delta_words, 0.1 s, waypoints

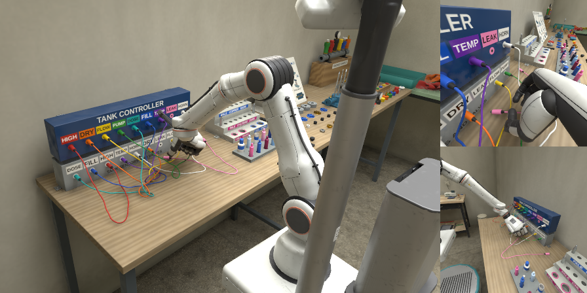R -145 695 1256, -43 86 28, 55 0 84, 6, tips 24 47 155, 25 87 157, 9 62 105, -14 57 93, -30 56 85. Base. Camera 746, 3 46 89, 100 -6 0

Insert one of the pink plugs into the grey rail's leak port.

R left 14 down 5 away 10 tipaway 0 close 1t500500501i500499500m500500500r500500500l500500500 B500500500
